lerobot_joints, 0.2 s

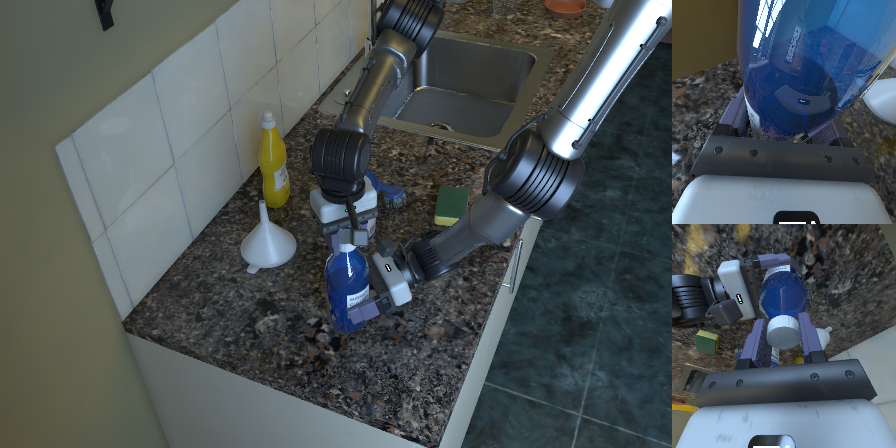R joints 43 -18 -58 46 27 -85 137, 496 151 202, 0 0 -100, 99 10 0, 35. L joints 40 15 -122 56 -39 -70 -35, 495 152 58, 97 1 -26, 1 -100 0, 70. Torso joints 730. Base. Camera 736 941 980, -20 -71 -67, -95 31 -4
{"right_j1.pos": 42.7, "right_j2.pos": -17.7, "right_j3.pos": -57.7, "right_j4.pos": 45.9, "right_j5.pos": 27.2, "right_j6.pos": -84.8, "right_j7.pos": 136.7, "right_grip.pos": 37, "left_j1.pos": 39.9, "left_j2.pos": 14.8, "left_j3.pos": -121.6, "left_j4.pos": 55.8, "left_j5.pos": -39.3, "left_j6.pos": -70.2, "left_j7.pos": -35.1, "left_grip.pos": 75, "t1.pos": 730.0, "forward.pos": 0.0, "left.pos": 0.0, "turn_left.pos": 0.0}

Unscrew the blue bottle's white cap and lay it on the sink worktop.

{"right_j1.pos": 43.3, "right_j2.pos": -17.6, "right_j3.pos": -59.0, "right_j4.pos": 45.5, "right_j5.pos": 28.6, "right_j6.pos": -84.3, "right_j7.pos": 128.7, "right_grip.pos": 30, "left_j1.pos": 39.9, "left_j2.pos": 14.8, "left_j3.pos": -121.6, "left_j4.pos": 55.8, "left_j5.pos": -39.3, "left_j6.pos": -70.2, "left_j7.pos": -35.1, "left_grip.pos": 68, "t1.pos": 730.0, "forward.pos": 0.0, "left.pos": 0.0, "turn_left.pos": 0.0}
